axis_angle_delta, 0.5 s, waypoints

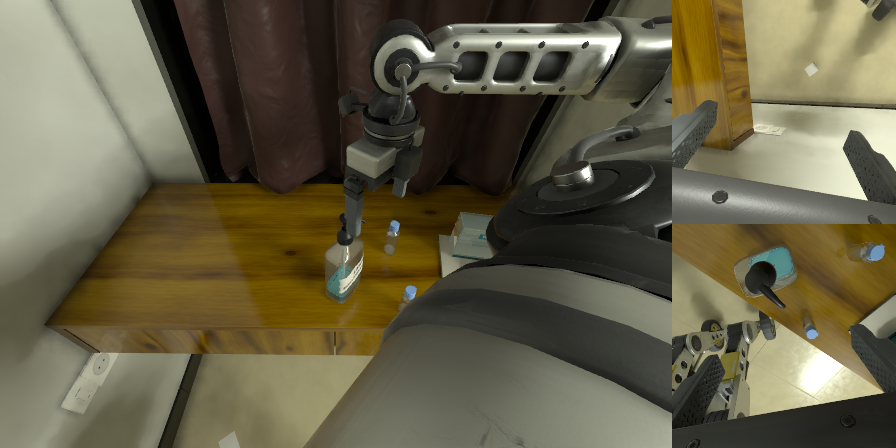R 270 -353 1040, 0 0 -100, 0 -100 0, 110. L 353 241 1088, 11 -36 -93, -39 84 -37, 110. Base. Head -48 45. Camera 94 -60 1337, 47 -52 -71, -74 -67 0

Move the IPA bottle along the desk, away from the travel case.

right position: 0.0 0.0 0.0
left position: 2.8 -0.3 -2.4; rotation: -0.73 -0.01 0.68 33.7
base: 0.0 0.0 0.0
